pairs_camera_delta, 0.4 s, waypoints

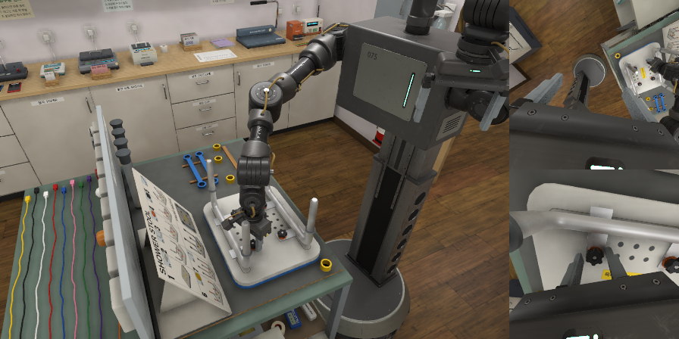R -5 232 1034, 0 79 61, -71 -43 56, 41. L 387 -99 648, 1 79 61, -96 -17 24, 110. Base. Camera 876, -1 -79 -61

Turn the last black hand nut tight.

R: position x=+0 y=+0 z=+0 rotation rx=+0.2 ry=+18.8 rz=+14.5 grip=-19 | L: position x=+0 y=+0 z=+0 | base forward=+0 left=+0 turn_left=+0.0
